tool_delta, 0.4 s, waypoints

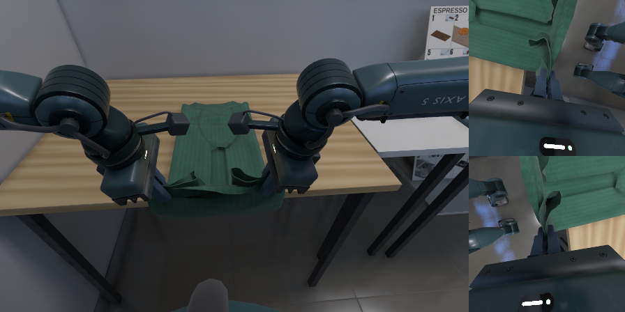R 57 324 278, -23 96 16, -10 -19 98, 6. L -125 323 262, 21 96 19, 8 18 -98, 5. Base. Head -5 42. Camera 463, 0 67 74, 100 0 0

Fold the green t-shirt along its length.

R505544477493499498499 L506456476507500502497
